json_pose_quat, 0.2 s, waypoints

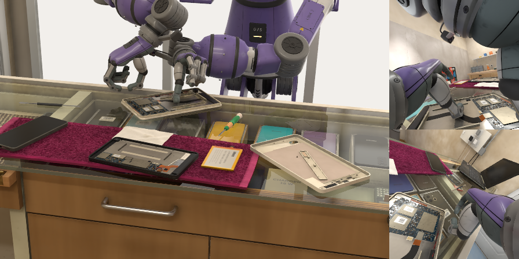R 576 -264 17, 4 -6 -100, 47 -88 7, 4, tips 17 33 106, 18 61 108, 7 43 74, -10 40 66. L 609 -108 45, 82 7 -57, -45 -53 -71, 49, tips 13 -3 120, 15 -89 124, 6 -43 74, -10 -40 66. Camera 1964 187 538, -90 -18 -39, -20 98 2
{"right": {"position": [0.576, -0.264, 0.017], "rotation": [0.033, 0.969, 0.244, 0.010], "gripper": 0.004, "thumb": [0.017, 0.033, 0.106], "index": [0.018, 0.061, 0.108], "middle": [0.007, 0.043, 0.074], "ring": [-0.010, 0.040, 0.066]}, "left": {"position": [0.609, -0.108, 0.045], "rotation": [0.249, -0.785, 0.413, -0.389], "gripper": 0.049, "thumb": [0.013, -0.003, 0.120], "index": [0.015, -0.089, 0.124], "middle": [0.006, -0.043, 0.074], "ring": [-0.010, -0.040, 0.066]}}

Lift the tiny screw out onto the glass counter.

{"right": {"position": [0.576, -0.264, 0.015]}, "left": {"position": [0.609, -0.108, 0.041], "rotation": [0.251, -0.784, 0.415, -0.387], "gripper": 0.059, "thumb": [0.009, 0.006, 0.119], "ring": [-0.010, -0.040, 0.065]}}
